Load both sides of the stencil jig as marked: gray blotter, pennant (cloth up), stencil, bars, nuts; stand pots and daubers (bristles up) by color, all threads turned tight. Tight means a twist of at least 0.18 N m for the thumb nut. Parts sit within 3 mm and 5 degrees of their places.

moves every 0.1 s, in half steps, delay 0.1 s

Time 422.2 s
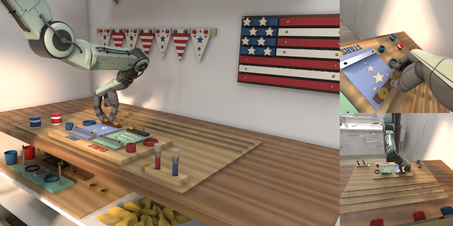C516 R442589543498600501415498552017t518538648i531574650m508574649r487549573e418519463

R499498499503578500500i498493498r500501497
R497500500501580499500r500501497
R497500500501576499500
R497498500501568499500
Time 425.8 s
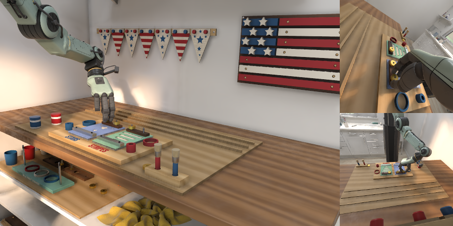C516 R442588544502600498541497409021t519536649i531576650m507576650r487552567e403502494

Rt500496500m501504500r500499506
Rt500499500m501501500r500499506
R500500500501486501500r500499506
R500502500501464501500r500498505
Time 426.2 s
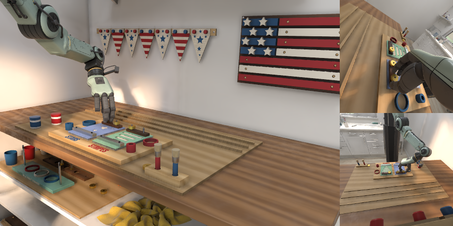C516 R442588544502600498542497409029t519532649i531580650m508581650r487550574e402503492

R497502497499450501500r500498504
R497500497500446500500
R499500499500440500500
R499502499501432499500r500500501
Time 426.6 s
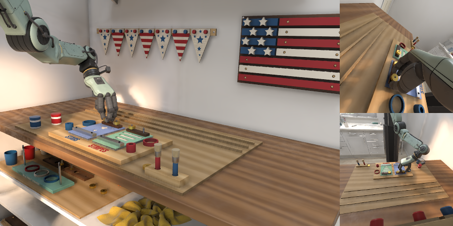C516 R442588544502600498573498431029t519532649i531580650m508580650r487548579e396516479

R499502499501428499500
R499500496501424499500
R500500497501420499500
R500502497501422499500
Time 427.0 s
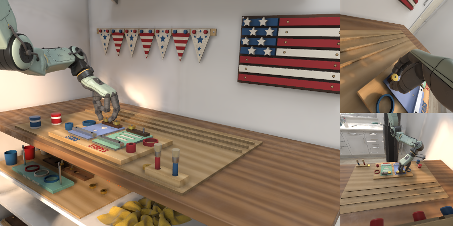C516 R441588543502600499598497481029t519532649i531580650m508580650r487548580e391526459

R501502499501426499500
R501502499501428501500
R500500500501434501500
R500500500503440500500
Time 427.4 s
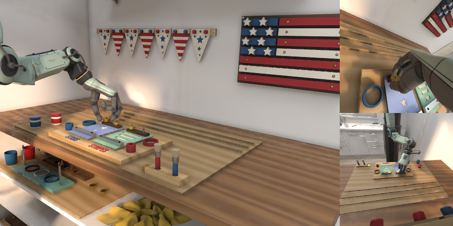C516 R441588543502600500593498536029t519532649i531580650m508580650r487548580e390531443

R501500499503444500500
R501502499503446500500
R500502500501448501500
R500500500501450501500
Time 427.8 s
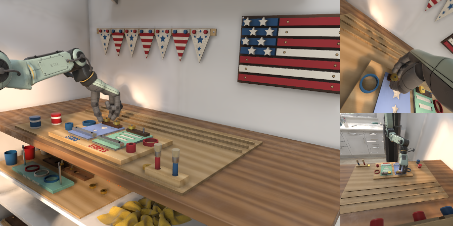C516 R441588543503600502569497572029t519532649i531580650m508580650r487548580e390532437

R501502499501450501500
R501502499500450500500
R503500500500450500500
R503500500501450501500
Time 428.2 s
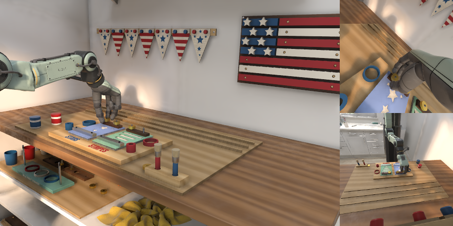C516 R441588543502600503538497593029t519532649i531580650m508580650r487548580e392532437

R503500500501448501500
R501500501500446500500
R500500500500442500500
R501500499500438500500
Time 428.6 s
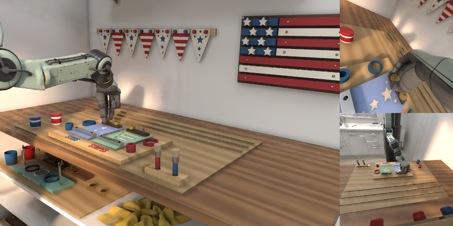C516 R442589543500600504498496600029t519532649i531580650m508580650r487548580e398530442

R503500500499436501500
R503500500499432501500
R501500501500426500500
R501500501500422500500
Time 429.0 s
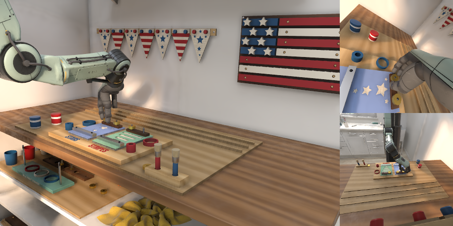C516 R442589543498600504450496586029t519532649i531580650m508580650r487548580e409525453

R501498501497422500500
R501500499497426500500
R500500500497430500500t500504500i500496500m500497500
R500500500497442500500t500506500i500494500m500495500
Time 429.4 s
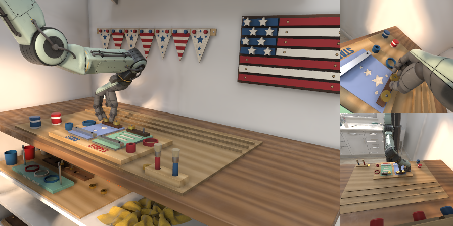C516 R442589543497600502411496545028t520533649i531580650m508580650r487548580e422514469

R500500500499450499500i500494500m500495500
R500500500500454500500t500502500i500494500m500495500
R499500501500456500500t500503499i499498499m500499499
R500500500499472499500t500509497i499497498m500497498r500500498
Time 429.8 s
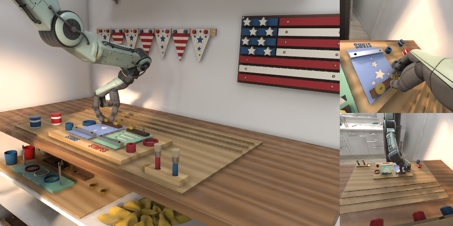C516 R442589543497600501400496508019t520536649i531573651m508575650r487548580e428502482

R500500500497492500500t500515496i499494498m500495498r500500496
R500500500499516501500
R500498500500536500500t499511497i499495499m500496499r500500496
R499498499500546500500t500511497r500500497
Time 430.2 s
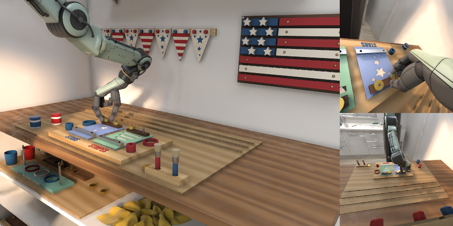C516 R442589543497600500400497509017t520538649i531573650m508575650r487548576e427505479

R499500499500548500500t501512497i499495498m499495498r500500497
R499500501500554500500r500501497
R497500500501564499500t502513496i499494498m500494497r500501497
R499500499501570499500t502515495r500501497
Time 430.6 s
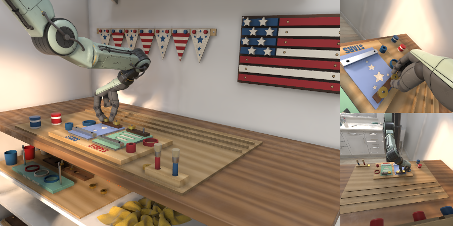C516 R442589543497600501412497547017t519538649i531573650m508575649r487549572e419517465

R499500499501576501500i498494498r500501497
R497500500501580501500m500494498
R497498500501578499500t503514496r500501498
R497498500501572499500
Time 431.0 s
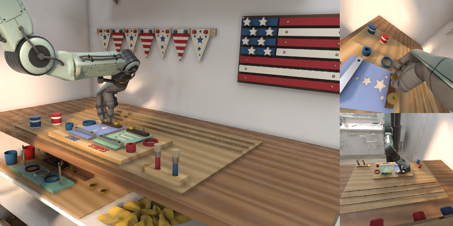C516 R442589543498600502452497588017t518538648i531573650m508575649r487550568e406527449

R499500501501568499500
R499500501501564499500
R499498501501558499500
R499498501499554499500
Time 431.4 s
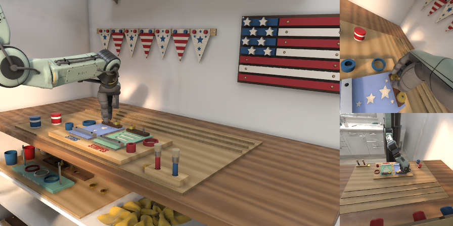C516 R442589543499600504500496600017t518538648i531573650m508575649r487551567e396531440

R499498501499554499500
R499498501501552499500t504514496i499493498r500501500
R499500501501550499500
R499500501499550499500
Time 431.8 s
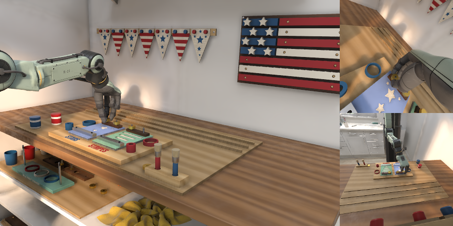C516 R442589543500600504539497592017t518538648i531573650m508575649r487551567e391532436

R499500501499550499500
R499500501499550499500
R499498501499552499500
R500498500499554499500
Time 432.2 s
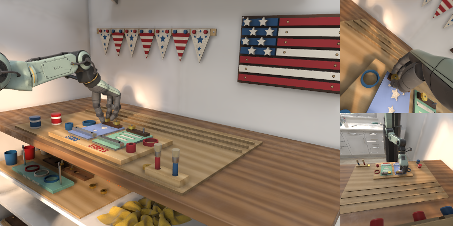C516 R441589543501600503571497571017t519538648i531573650m508575649r487552567e390532437

R500498500499554499500
R500500503499558499500
R500500503497564500500
R500498503497568500500
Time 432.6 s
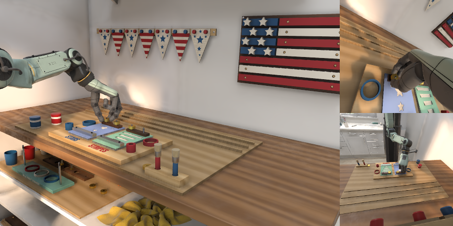C516 R441589543503600502594497534016t519539648i531573650m508575649r487552567e390530446

R500498503497572500500
R501498501499576501500t504514496
R501498501499578501500
R501498501497578500500
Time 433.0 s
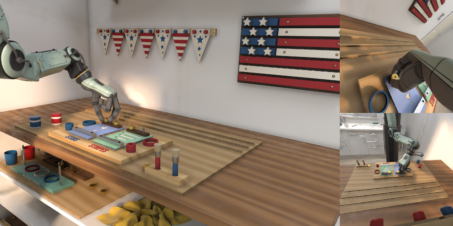C516 R441589543502600501598498479017t519538648i531573650m508575649r487552567e392524463

R501498501497578500500
R501498501499572501500
R501498501499564501500
R501498501499558501500
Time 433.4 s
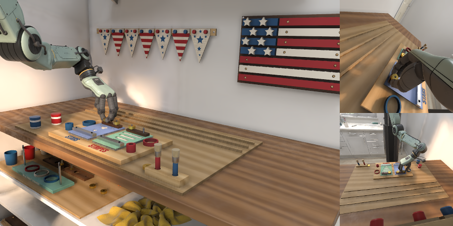C516 R441589544503600499572498430016t520538648i531573650m508575649r487552567e397513482

R501498501499554501500t503513497
R500498500497542503500t501506499i499497499m500497499
R501498499499526504500t500499500i500501500m500501500
R501498499500512503500
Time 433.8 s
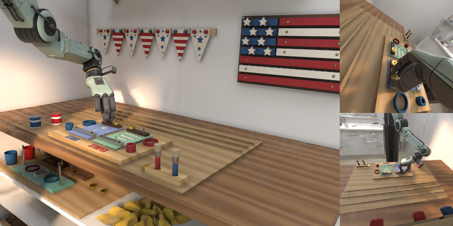C516 R442589544502600497543497410018t519538649i531574650m508575650r487552567e403502494

Ri500501500
R500498500500500500500t501500500i500501500m500501500
Rt501499500i500502500m500502500
Rt500496500i500504500m500505500
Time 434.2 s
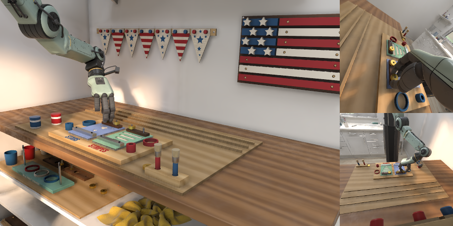C516 R442589544501600498540497408021t520536649i532576650m508577650r487552567e403501494

hold
Rt500498500i500503500m500502500r500499503
R499500499500494500500m500499500r500499506
R499500499500476500500i499501500m500499500r500499506
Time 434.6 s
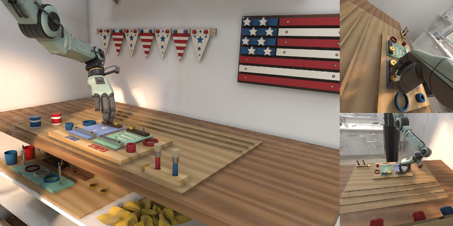C516 R442588544501600498541497409029t520533649i532580650m508581650r487551569e403502493

R500500500500458500500t500499500r500499507
R499500499500448497500r500499506
R499498499500444497500r500498505
R499500499500438500500
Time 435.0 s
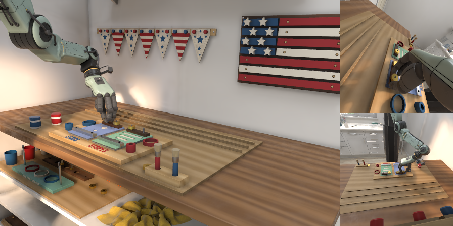C516 R442588544502600498568497427029t519532649i531580650m508580650r487549578e397514481

R499502499500430500500
R500502497501426499500
R500500497501422499500
R499500499501420499500
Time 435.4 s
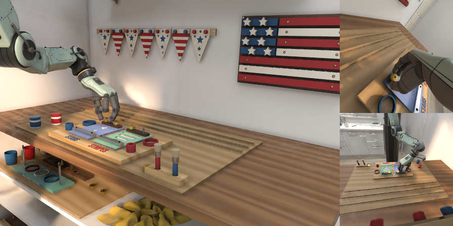C516 R441588544503600499596497472029t519532649i531580650m508580650r487548580e392525462

R499500499501422499500
R501502499501426499500
R501502499501430501500
R500502500501436501500
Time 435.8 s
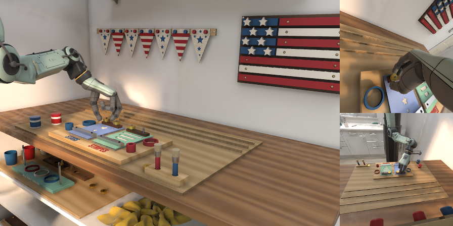C516 R441588543504600500596496529029t519532649i531580650m508580650r487548580e390531445

R500500500503442500500
R501500499503444500500
R501502499501446501500
R501502501501450501500
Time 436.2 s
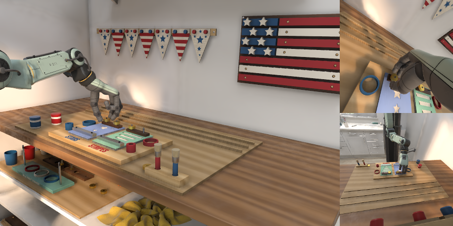C516 R441588543503600502573496568029t519532649i531580650m508580650r487548580e390532437

R501502501501450501500
R501500499501450501500
R501500499500450500500
R501500501500450500500
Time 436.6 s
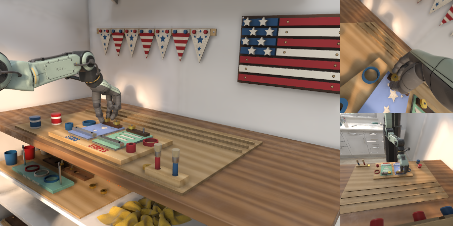C516 R441588543502600503543497590029t519532649i531580650m508580650r487548580e392532436

R501500501500450500500
R503500500500448500500
R503500500499444501500
R501500499499440501500
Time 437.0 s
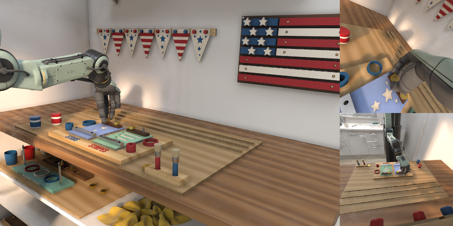C516 R442588543501600503504497600029t519532649i531580650m508580650r487548580e397531441

R501498499500438500500
R503500500500434500500
R501500501499428501500
R501500501499424501500
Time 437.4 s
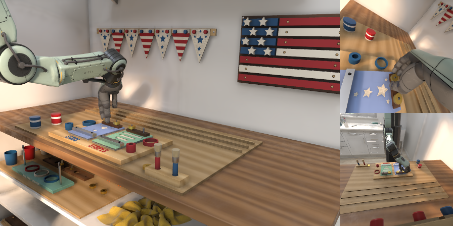C516 R442588543500600504457497590029t519532649i531580650m508580650r487548580e407526451

R501500501497422500500
R501500501497424500500
R500498500497426500500t500501500i500499500
R500498500497434500500t500504500i500495500m500496500
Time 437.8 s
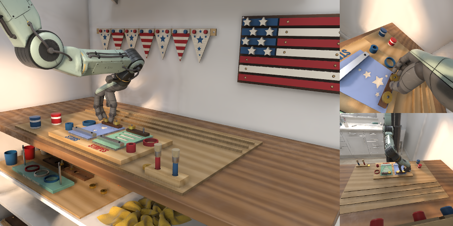C516 R442589543498600503414497552029t519532649i531580650m508580650r487548580e420516467

R500500500497444500500t500505500i500495500m500495500
R500502500497452500500t500505500i500494500m500495500
R500500500497454500500t500501500i500494500m500495500
R500500500499462499500t500499500i500497500m499500500
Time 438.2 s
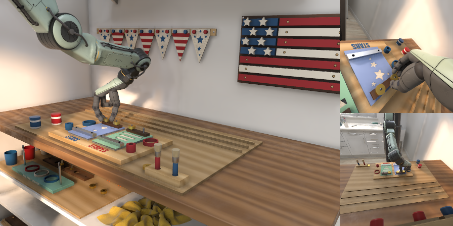C516 R442589543497600501401497512020t520536649i531574650m508575650r487548580e427504480

R500500500500480500500t500506499i499498499m500498499r500500499
R500500500500504500500t500512497i499496498m500496498r500500497
R501498499500528500500t500517495i499493497m500494497r500500496
R499498499500544500500r500500496
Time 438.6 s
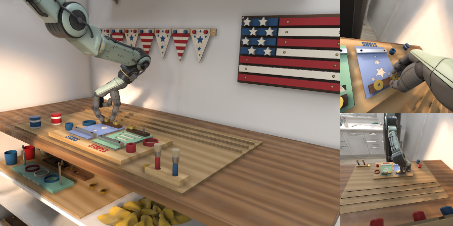C516 R442589543498600501400498505018t520537649i531574650m508574650r487548577e426504480

R499498499500548500500t501515496i499492498m499492497r500500496
R500498500500550500500t503515496r500500497
R500498500500560500500r500501497
R499500499503570500500r500501497
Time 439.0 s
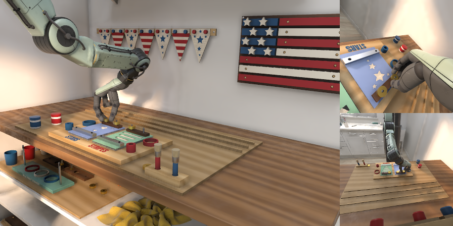C516 R442589543498600501409498541017t519537648i531573650m507574649r487548573e420516467

R499500499503574500500
R499498499500578500500r500501497
R497500500500578500500
R497500500501574499500
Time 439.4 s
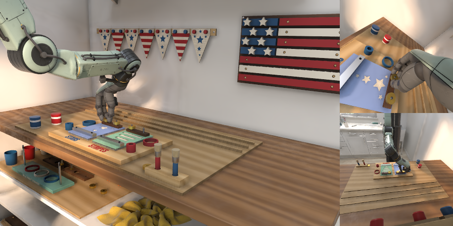C516 R442589543498600502446498584016t519538648i531573650m507573649r487550569e407526451

R497498500501568499500t504515496r500502499
R497500500501566499500
R497500500501560499500
R497498500501556499500
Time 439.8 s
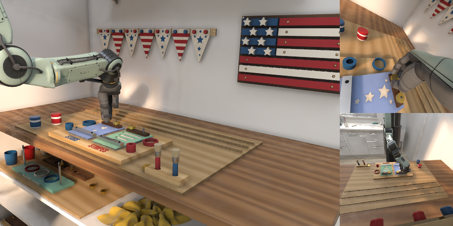C516 R442589543500600503496497600016t519538648i531572650m507573649r487552568e397531441

R497500500501554499500
R497500500499552499500
R497500500499550499500
R499500501499550499500
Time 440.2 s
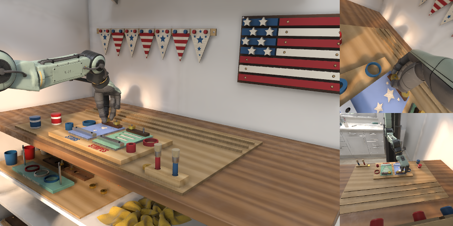C516 R442589543501600503535497593016t518538648i531573650m507574649r487552568e392532436

R499500501499550499500
R499500501499550499500
R499500501499550499500t506514496i498492497
R500500500499552499500
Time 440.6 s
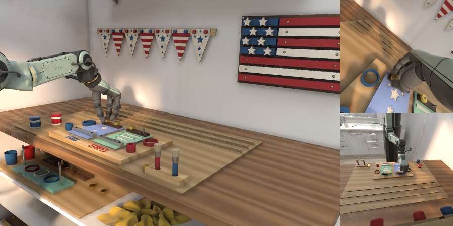C516 R441589543502600503568497574016t517538648i531572650m507574649r487552568e390532437

R500500500499554499500
R500498500499558499500t508514496
R500498500499562499500
R500500500500566500500
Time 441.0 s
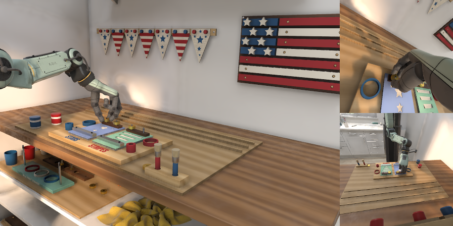C516 R441589543503600502592497540016t517538648i531572650m507574650r487552568e390531445

R501498499500562500500t506509497i498495498m500495498
R501498499499542499500t501502500i500499500m500498500
R500498497499522499500t501500500i500501500m500499500
R500498494499510501500t501500500i500502500m500500499
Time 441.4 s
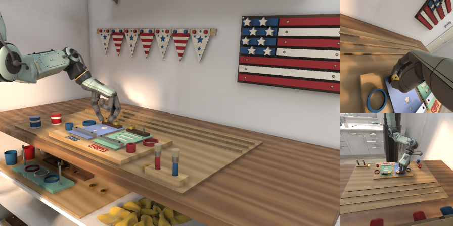C516 R441589544504600501600496504018t516536648i532571650m508576650r487552568e391528454

Rt501500500i500502500m500500499
hold
Rt500497500i499503500m500503500
Rt501496500i499506500m500505500r500498504
